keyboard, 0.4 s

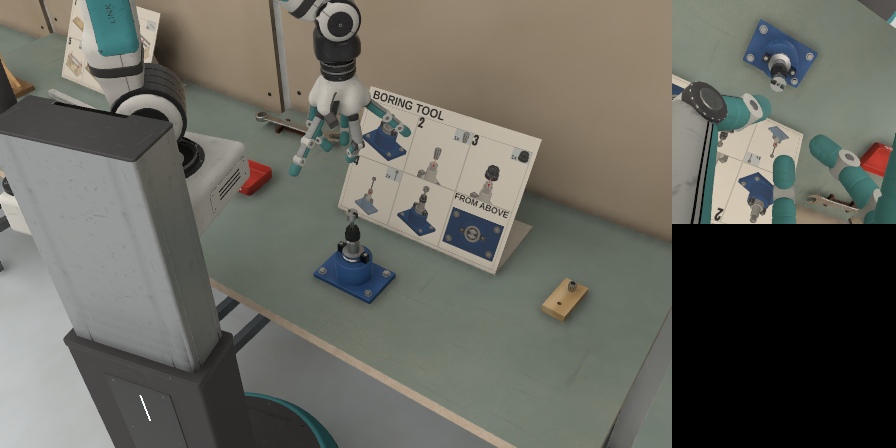R -22 690 1032, 0 100 0, -48 0 88, 41, tips 0 -29 146, 113 -37 129, 17 23 146, -17 23 147, -113 -37 129. Base. Camera 1864, -3 64 76, 100 5 0

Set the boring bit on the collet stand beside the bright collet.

> f42
